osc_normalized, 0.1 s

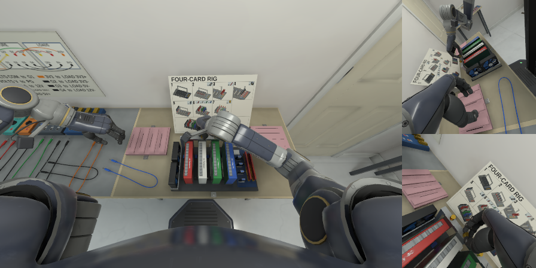R 410 -8 150, 0 0 -100, 94 34 0, 2, tips 12 39 124, 25 58 125, 6 53 124, -11 43 56, -22 42 51. L 351 333 208, 0 0 -100, -18 98 0, 39, tips 15 -20 124, 23 -73 125, 7 -74 125, -10 -40 66, -21 -39 59. Base. Head 0 57. Camera 102 1 645, 54 0 -84, 0 -100 0

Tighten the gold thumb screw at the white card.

[-0.001, 0.001, 0.008, 0.000, 0.000, 0.000, 0.90, 0.002, -0.009, 0.001, 0.001, 0.014, 0.001, 0.000, 0.013, 0.001, 0.000, 0.000, 0.000, 0.000, 0.000, 0.000, 0.000, 0.000, 0.000, 0.000, 0.000, 0.000, 0.20, 0.000, 0.000, 0.000, 0.000, 0.000, 0.000, 0.000, 0.000, 0.000, 0.000, 0.000, 0.000, 0.000, 0.000, 0.000, 0.000, 0.000, 0.000, 0.000, 0.000]
